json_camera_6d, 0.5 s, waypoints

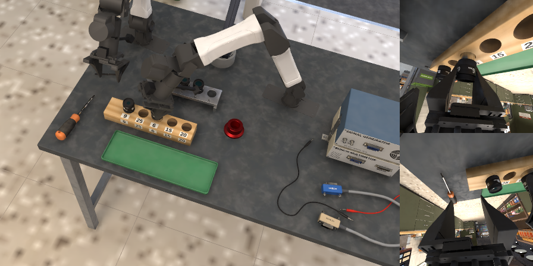R -288 -181 1364, -21 88 42, 96 27 -10, 60. L -137 -66 1361, -56 57 60, 29 81 -51, 37. Camera 1181, 8 -54 -84
{"right": {"position": [-0.288, -0.181, 1.364], "rotation": [0.203, -0.378, 0.903, 0.957, 0.273, -0.101], "gripper": 0.060}, "left": {"position": [-0.137, -0.066, 1.361], "rotation": [0.779, 0.108, 0.618, 0.290, 0.811, -0.508], "gripper": 0.037}}

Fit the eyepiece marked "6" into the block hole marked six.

{"right": {"position": [-0.288, -0.181, 1.364], "rotation": [0.203, -0.377, 0.903, 0.957, 0.272, -0.101], "gripper": 0.060}, "left": {"position": [-0.135, -0.059, 1.372], "rotation": [0.742, 0.152, 0.653, 0.282, 0.813, -0.510], "gripper": 0.027}}
